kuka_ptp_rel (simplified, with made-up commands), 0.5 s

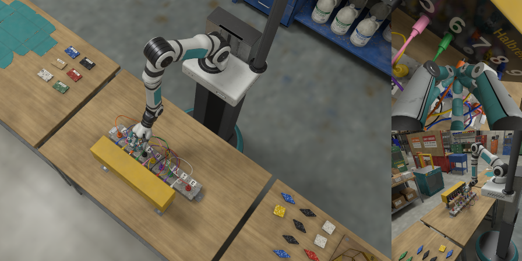R joints 16 52 128 -16 -42 108, 564 -93 162, 68 0 -73, -22 -95 -21, 8, tips 0 -12 144, 9 -3 143, 7 9 144, -6 11 144, -11 -6 145. Torso joints 935. Base. Camera 1022 525 1965, -37 -22 -90, -61 79 6

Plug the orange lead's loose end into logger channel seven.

PTP_REL {A1 -0.73, A2 0.29, A3 -2.44, A4 0.06, A5 2.06, A6 0.88}
GRIP(0.0)
